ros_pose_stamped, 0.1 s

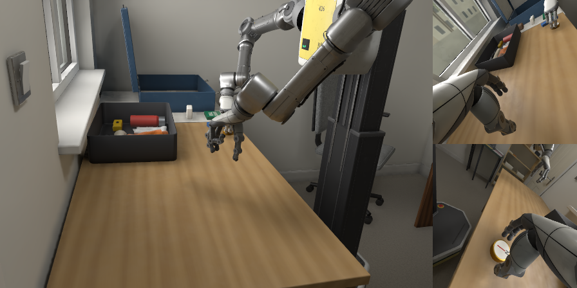R 343 -287 27, 1 2 -100, 27 96 2, 65, tips 12 10 134, 26 91 135, 7 91 135, -11 44 71. L 518 283 152, 0 0 -100, -56 83 0, 69, tips 12 -8 134, 26 -93 135, 7 -94 136, -11 -44 71. Base. Camera 789 1218 551, -23 -90 -36, -97 23 5
right_pose: {position: {x: 0.3434, y: -0.2874, z: 0.0267}, orientation: {x: 0.134, y: 0.991, z: 0.009, w: 0.002}}
right_gripper: {position: 0.0652}
right_thumb: {thumb_x: 0.0119, thumb_y: 0.0099, thumb_z: 0.1341}
right_index: {index_x: 0.0259, index_y: 0.0913, index_z: 0.1353}
right_middle: {middle_x: 0.0068, middle_y: 0.0913, middle_z: 0.1350}
right_ring: {ring_x: -0.0108, ring_y: 0.0435, ring_z: 0.0710}
left_pose: {position: {x: 0.5178, y: 0.2830, z: 0.1522}, orientation: {x: -0.296, y: 0.955, z: 0.001, w: 0.002}}
left_gripper: {position: 0.0690}
left_thumb: {thumb_x: 0.0116, thumb_y: -0.0083, thumb_z: 0.1342}
left_index: {index_x: 0.0260, index_y: -0.0933, index_z: 0.1353}
left_middle: {middle_x: 0.0073, middle_y: -0.0936, middle_z: 0.1355}
left_ring: {ring_x: -0.0108, ring_y: -0.0437, ring_z: 0.0714}
base: {forward: 0.0000, left: 0.0000, turn_left: 0.000}

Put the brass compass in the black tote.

right_pose: {position: {x: 0.3429, y: -0.2873, z: 0.0215}, orientation: {x: 0.134, y: 0.991, z: 0.009, w: 0.003}}
right_gripper: {position: 0.0648}
right_thumb: {thumb_x: 0.0120, thumb_y: 0.0097, thumb_z: 0.1341}
right_index: {index_x: 0.0258, index_y: 0.0915, index_z: 0.1353}
right_middle: {middle_x: 0.0068, middle_y: 0.0911, middle_z: 0.1350}
right_ring: {ring_x: -0.0108, ring_y: 0.0435, ring_z: 0.0711}
left_pose: {position: {x: 0.5178, y: 0.2831, z: 0.1522}, orientation: {x: -0.295, y: 0.955, z: 0.001, w: 0.002}}
left_gripper: {position: 0.0693}
left_thumb: {thumb_x: 0.0122, thumb_y: -0.0086, thumb_z: 0.1342}
left_index: {index_x: 0.0260, index_y: -0.0935, index_z: 0.1353}
left_middle: {middle_x: 0.0072, middle_y: -0.0938, middle_z: 0.1356}
left_ring: {ring_x: -0.0108, ring_y: -0.0437, ring_z: 0.0715}
base: {forward: 0.0000, left: 0.0002, turn_left: 0.000}
